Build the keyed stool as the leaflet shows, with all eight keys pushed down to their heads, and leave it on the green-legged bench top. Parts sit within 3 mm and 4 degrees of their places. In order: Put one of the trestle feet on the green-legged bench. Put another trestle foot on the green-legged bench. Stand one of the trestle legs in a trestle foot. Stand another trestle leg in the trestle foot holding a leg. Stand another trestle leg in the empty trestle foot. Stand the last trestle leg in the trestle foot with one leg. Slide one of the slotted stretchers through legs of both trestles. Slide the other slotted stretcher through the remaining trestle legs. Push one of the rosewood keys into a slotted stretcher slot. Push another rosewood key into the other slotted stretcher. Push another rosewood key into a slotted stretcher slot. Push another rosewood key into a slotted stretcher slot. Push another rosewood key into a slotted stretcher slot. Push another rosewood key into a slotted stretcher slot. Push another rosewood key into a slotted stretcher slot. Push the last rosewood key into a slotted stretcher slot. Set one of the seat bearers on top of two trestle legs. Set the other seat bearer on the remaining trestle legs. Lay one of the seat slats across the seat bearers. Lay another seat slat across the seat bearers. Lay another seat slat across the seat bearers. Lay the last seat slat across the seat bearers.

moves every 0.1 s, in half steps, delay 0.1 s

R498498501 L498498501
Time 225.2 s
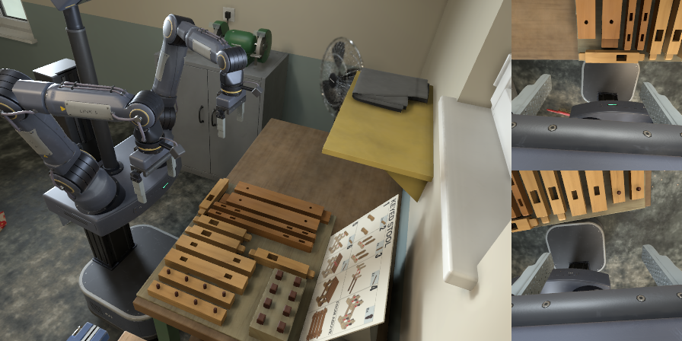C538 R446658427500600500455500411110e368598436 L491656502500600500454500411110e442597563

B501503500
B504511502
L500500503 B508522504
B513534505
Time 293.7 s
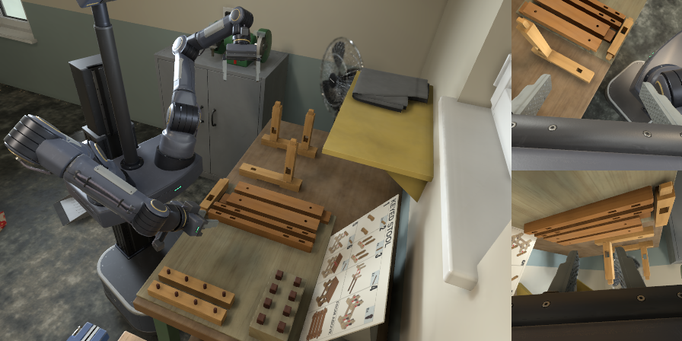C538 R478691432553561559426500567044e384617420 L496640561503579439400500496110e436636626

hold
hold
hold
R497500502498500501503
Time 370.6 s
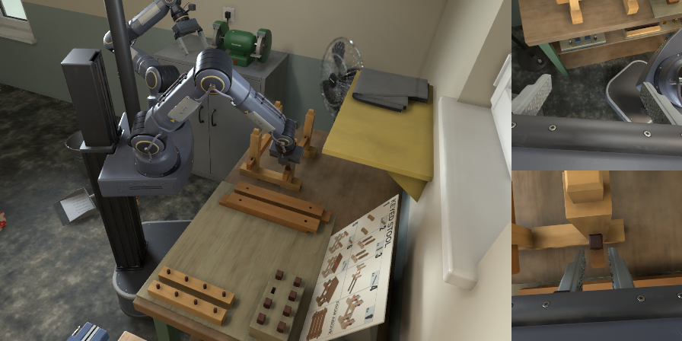C538 R544699511518589543592500462028e481592466 L447641635547579461436500423110e357640645

hold
hold
hold
R498498497
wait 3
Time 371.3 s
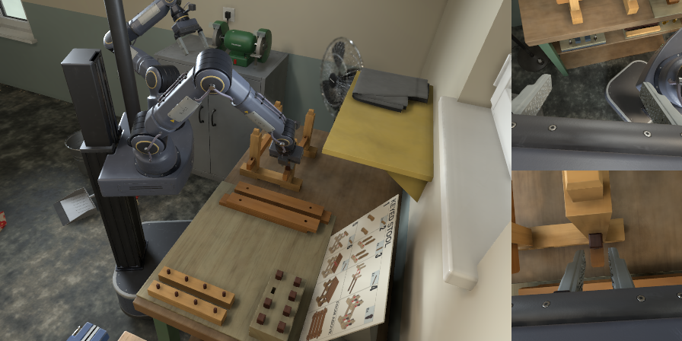C538 R543698510518589543592500462028e480592466 L447641634547579461436500423110e357640645

R495502468500500500503
R490504436
R488504405
R485506392
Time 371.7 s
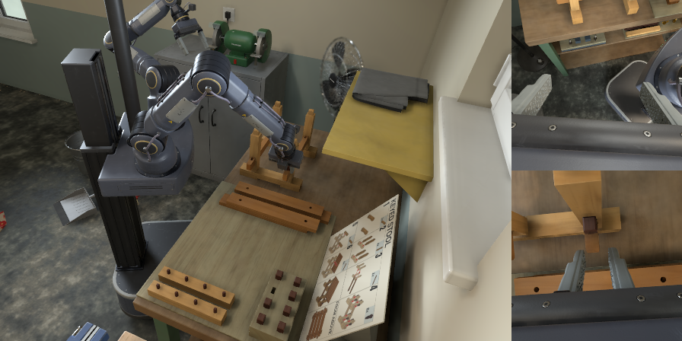C538 R542699502518589543592500462028e479592463 L447641635547579461436500423110e357640645

R484506384e477504452
R484506384e478506456
R486506380e479510458
R486508383e482514458
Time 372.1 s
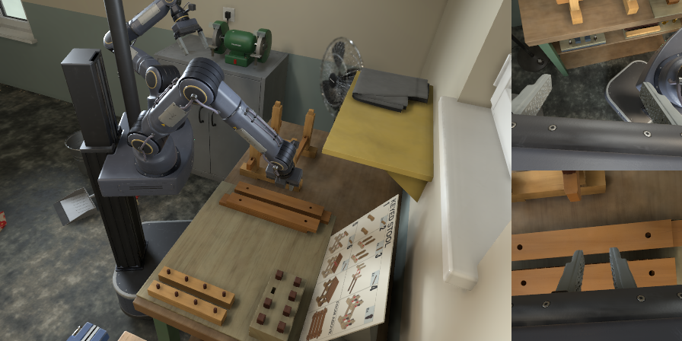C538 R539701476518589543592500462031e473593450 L447641634547579461436500423110e357640645

R485506389e486514460
R484506384e489516460
R486506386e491520463
R486508383502500499500e494526464
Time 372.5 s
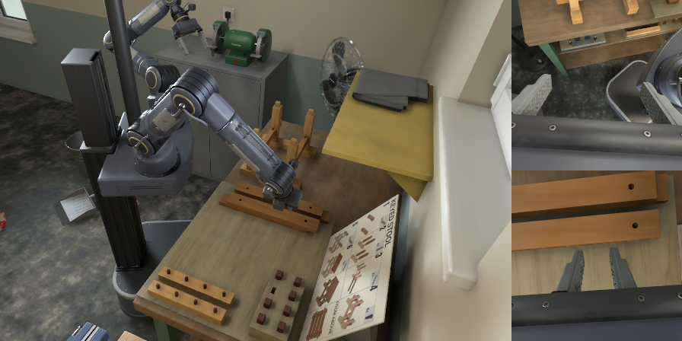C538 R536702452518589543592500462031e471597442 L447641634547579461436500423110e357640645

R486506386e494530464
R486506386
R484506384
R486506386
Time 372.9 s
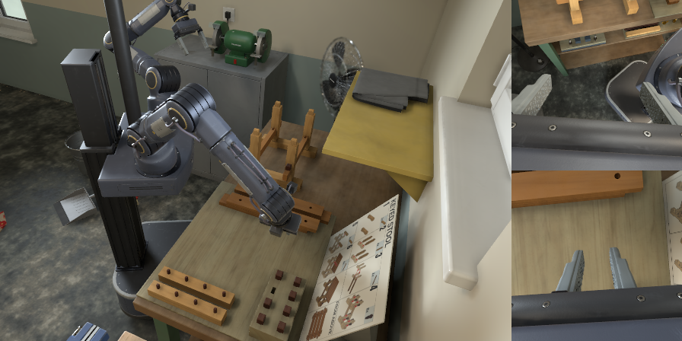C538 R534703432518588544592500462031e470602436 L447641634547579461436500423110e357640645

R486506386
R486506393
R488506405
R491504428
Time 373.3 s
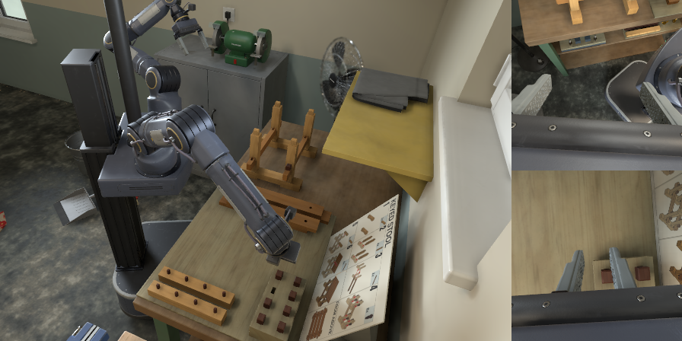C538 R531705407518588544592500462031e470614427 L447641634547579461436500423110e357640645

R494502461
R497500487
hold
hold
hold
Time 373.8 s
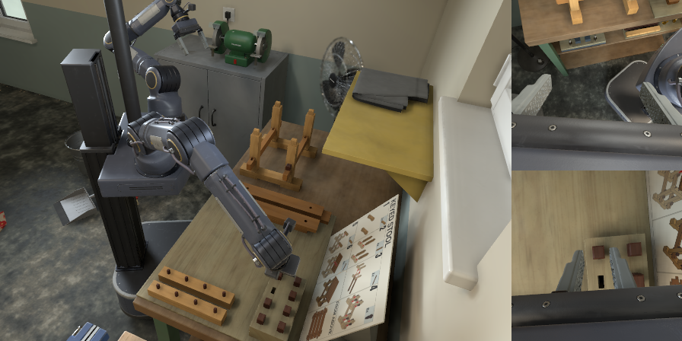C538 R530705402518588544592500462031e470617425 L447641634547579461436500423110e357640645

hold
R500498503
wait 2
R500500500
hold
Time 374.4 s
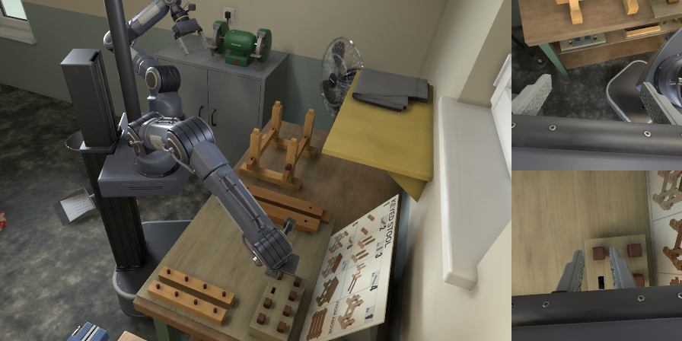C538 R530705402518588543592500462031e470617425 L447641634547579461436500423110e357640645

hold
R501506502
R504516502500498500500
R503530500
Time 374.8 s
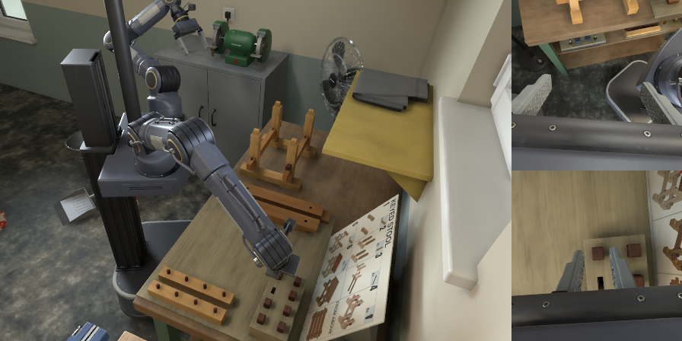C538 R531706402518588543592500462031e471617425 L447641634547579461436500423110e357640645

R500540500
R497542500
R498540501
R500524500
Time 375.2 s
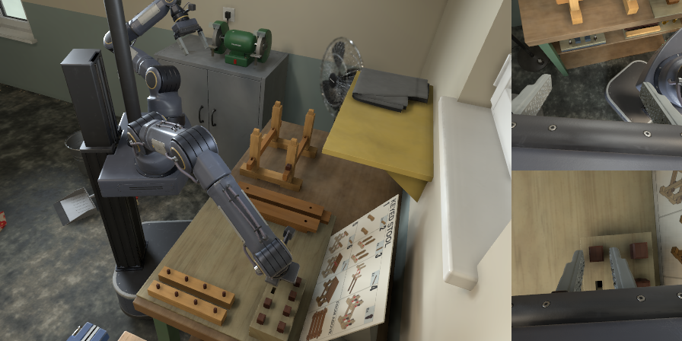C538 R531715402518588544593500463031e472623423 L447641634547579461436500423110e357640645

hold
R500498500
R498498501500500500469
hold
hold
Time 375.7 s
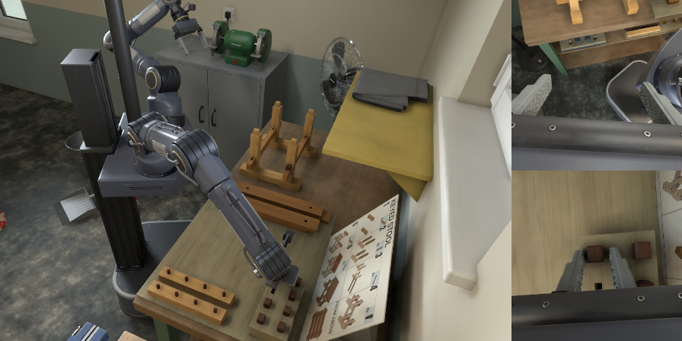C538 R531716402518588544593500462031e473624423 L447641634547579461436500423110e357640645

hold
hold
hold
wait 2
R498468501
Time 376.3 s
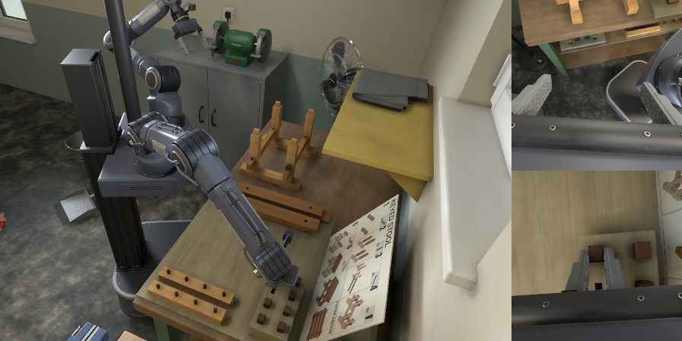C538 R531716402518588544593500462017e473624423 L447641634547579461436500423110e357640645

R500438503
R499410508
R495404522
R488430556
